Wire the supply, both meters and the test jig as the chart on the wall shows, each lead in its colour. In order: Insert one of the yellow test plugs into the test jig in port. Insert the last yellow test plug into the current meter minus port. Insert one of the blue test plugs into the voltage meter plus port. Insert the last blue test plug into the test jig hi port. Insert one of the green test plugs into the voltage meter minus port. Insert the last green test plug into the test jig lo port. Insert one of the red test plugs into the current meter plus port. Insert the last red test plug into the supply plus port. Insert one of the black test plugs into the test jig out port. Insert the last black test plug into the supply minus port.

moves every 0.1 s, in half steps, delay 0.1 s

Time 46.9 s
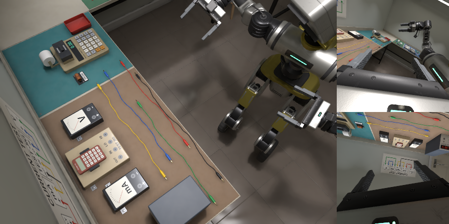C562 R526697448430550448571534438110e569707538 L610709374421507561558478578110e710749337

hold
R500494500 L500494500
R500482500e500482500 L500482500e500482500
R500466500e500464500 L500466500e501466502
R500454500e499454498 L500454500e500454500
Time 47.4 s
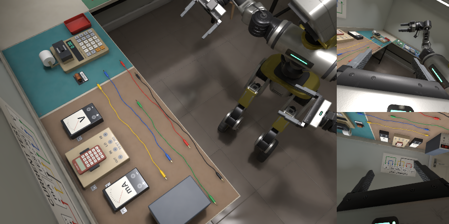C562 R526694448430550448571534438110e569705538 L610706374421507561558478578110e710747337

R500450500e494454496 L500450500e498452496
R500452500e494456496 L500452500e498454496
R500456500e497460499 L500458500e499458498
R500468500e506462504 L500468500e502466504
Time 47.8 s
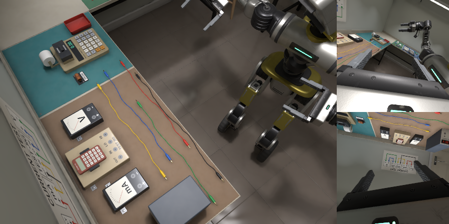C562 R526683448430550448571534438110e568695537 L610695374421507561558478578110e710737337

R500484500e512472507 L500484500e505478506
hold
hold
hold
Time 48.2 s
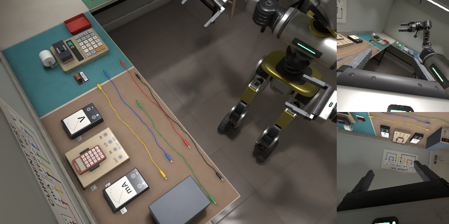C562 R526680448430550448571534438110e570690538 L610692374421507561558478578110e711732337

hold
R499514485498494492478 L493488495509498505478
R498530470497486484460 L483476488520496508460
R499540458493482477461 L476470483527494509460
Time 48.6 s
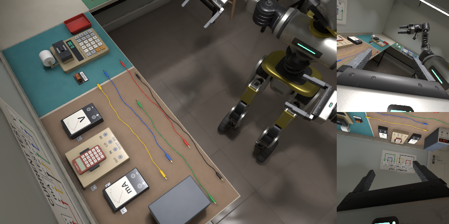C562 R526682446434552445574530440090e569690538 L609690373420502560558476578095e710733338

R504544454490480471469 L472466478529492510463
R507546450488478470500 L471466472532490511500
R507544450486480471478 L472468465534488510478
R507540452486482471500 L473472458536486509500
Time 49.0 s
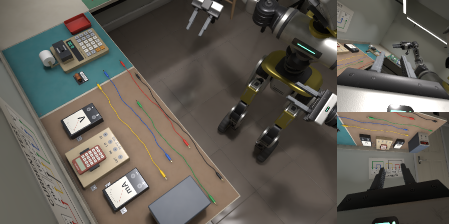C562 R527692435456559432587509451029e566690536 L602683368417483553556462574028e705737339

R509538451483484470500 L473476455535486507500
R507534452481486471500 L474480452534484506500
R506530453480488472500 L474484448531482505500
R506528453479490470500 L475490445531482505500
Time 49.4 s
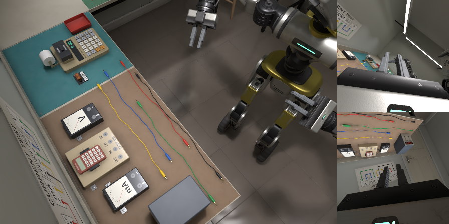C562 R528700425478557421591483462021e562691534 L597678357413466537550446568021e702740340

R502524454477492471500 L476494443532482502500
R498520456475496472500 L478498442533480499500
R495518458475500472500 L481502443533480499500
R490518458475504472500 L484508441530480498500
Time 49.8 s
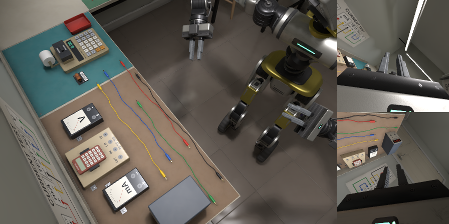C562 R528705414493545411586457472021e557692531 L591677345410459515541431559021e704735337

R484516459475508472500 L487514437530478497500
R479514461474510475500 L490520434531476496500
R473512464475514477500 L491524437532478493500
R468514467478518478500 L491528442530478492500
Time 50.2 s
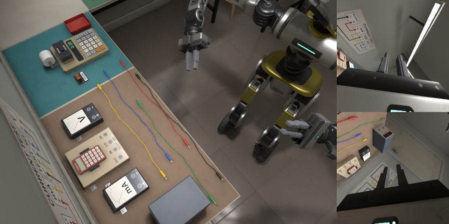C562 R525709405495528404573435477021e553694527 L589680331409460490531417547021e709717331

R463514469478520478500 L493532445529478490500
R459516471480524478500 L497536448530478489500
R458516474481526480500 L500538451530480488500
R458518478484528481500 L502540454530480488500
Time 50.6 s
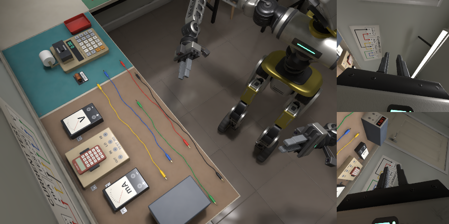C562 R516712398482514403557421478021e547696521 L588687319410472467518407531021e708712329

R455520482486530480500 L504542458530480488500
R454522485490532480500 L506546463529480486500
R457524485493532481500 L511546468528480484500
R463526487496534482500 L514548475528482484500
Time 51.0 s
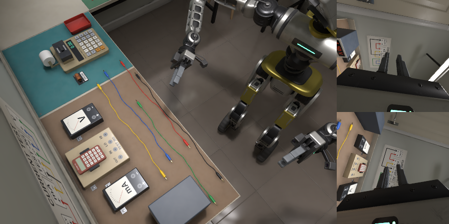C562 R506716394462509408539411475021e543699515 L589697310415490449505401511021e707710328

R468526489497534481500 L514548480528484484500
R475526490499532480500 L517550485529484481500e494482496
R479526490502532481500 L521546492529484481500
R491526491505530479500 L525546497528484480500
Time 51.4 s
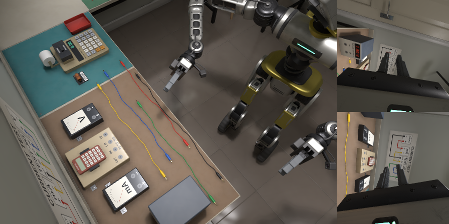C562 R500722392442515420518407469021e538701508 L593708306422513439492401489021e707707328

R502526490508530476500 L526548503529486477500
R513526491510528475500 L528544511529488477500
R524522490514524473500 L531542518527490478500
R540516491514518471500 L535536525526490476500
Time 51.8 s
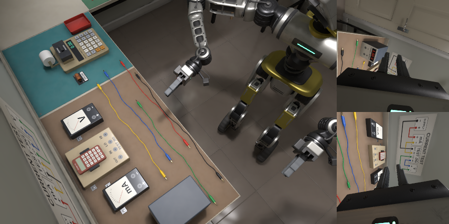C562 R501728390431532435494408461021e534703498 L599718307433539437478408467021e706704327

R556510491516514470500 L536532527524492477500
R566504494519508471500 L531524527520496481500
R572498496519502471500 L525518523516496483500
R567492500517498476500 L514508515
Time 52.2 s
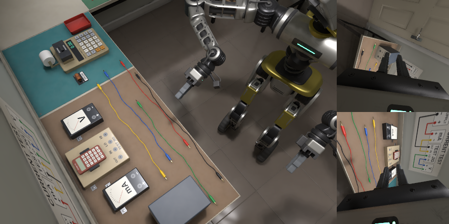C562 R514730388435555447470418451021e531702488 L606724313444559442466420451021e706702327

R555490502513496480500
R531492500
R509498500503500496500
hold
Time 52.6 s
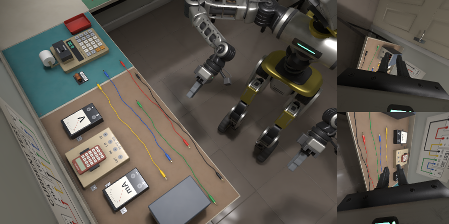C562 R524728388443566451462426444021e530699483 L607725315446562443465422449021e706702327

hold
hold
B500500494
B500500483
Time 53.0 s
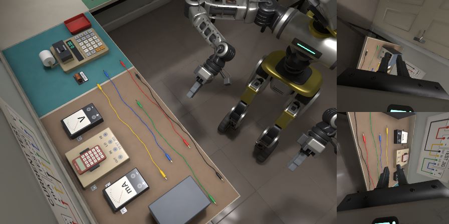C562 R524728388443566451462426444021e530699483 L607725315446562443465422449021e706702327

L500500500 B500500470
R499500503 L498500501 B500500459
R499500503 B500500449
L498500501 B500500441
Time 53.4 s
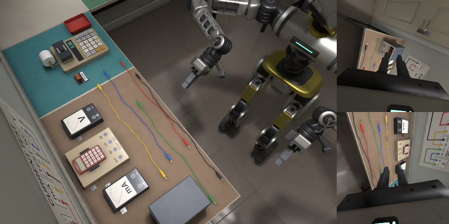C562 R518728402438566457456426449021e534699493 L594725320440562449460422453021e696702323

B500500434
R499500503 L498500501500502500500 B500500429
B500500426
B500500425
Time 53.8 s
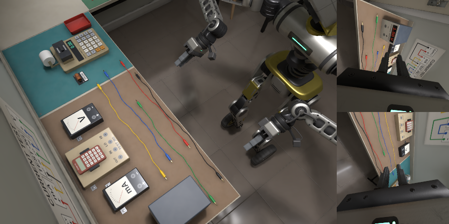C562 R512728432431566471447426459021e546699516 L569725335430562463450422463021e670702317

B500500426
B500500429
B500500434
B500500440
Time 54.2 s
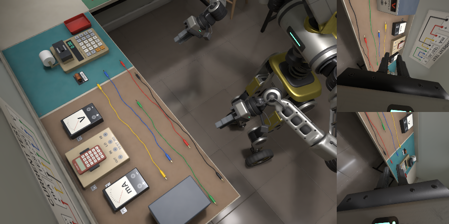C562 R513728464426566487439426472021e565699539 L546725357424562480443422475021e641702316

B500500449
R499500498 L502500499 B500500459
B500500470
R501500497 L501500497 B500500482
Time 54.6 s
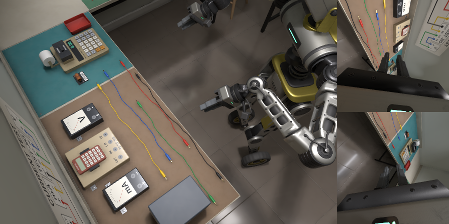C562 R517728484425566498435426481021e581699552 L535725374422562491440422483021e620702320

L501500497 B501500493
R498500496 L501500497500498500500 B507500499
B518500501
B530500500
